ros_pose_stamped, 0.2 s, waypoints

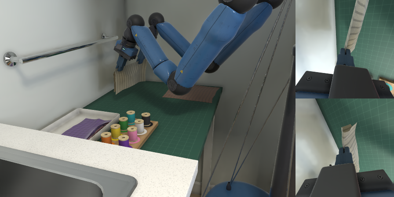R 628 -32 175, 46 3 -89, -89 -5 -46, 2. L 621 133 174, 46 2 -89, -89 -4 -46, 2. Base. Camera -148 980 437, 55 -76 -35, -82 -58 -3
right_pose: {position: {x: 0.6277, y: -0.0322, z: 0.1755}, orientation: {x: -0.705, y: 0.669, z: -0.162, w: 0.172}}
right_gripper: {position: 0.0019}
left_pose: {position: {x: 0.6211, y: 0.1331, z: 0.1739}, orientation: {x: -0.703, y: 0.670, z: -0.166, w: 0.170}}
left_gripper: {position: 0.0020}
base: {forward: 0.0000, left: 0.0000, turn_left: 0.000}

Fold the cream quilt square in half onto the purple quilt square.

right_pose: {position: {x: 0.6277, y: -0.0325, z: 0.1755}, orientation: {x: -0.704, y: 0.669, z: -0.163, w: 0.171}}
right_gripper: {position: 0.0000}
left_pose: {position: {x: 0.6211, y: 0.1336, z: 0.1739}, orientation: {x: -0.703, y: 0.670, z: -0.166, w: 0.171}}
left_gripper: {position: 0.0000}
base: {forward: -0.0001, left: 0.0027, turn_left: 0.007}
